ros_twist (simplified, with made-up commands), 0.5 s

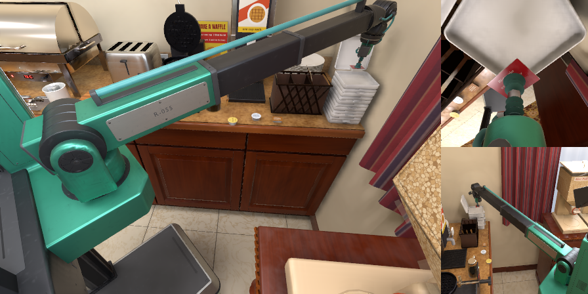R 1040 -182 1116, 0 0 -100, 23 -97 0, 0. Camera 65 -479 1474, 47 56 -68, 77 -64 0

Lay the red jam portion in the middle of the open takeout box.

twist: {linear: {x: 0.065, y: -0.008, z: -0.067}, angular: {x: 0.00, y: 0.00, z: 0.00}}
gripper: {position: 0.000}
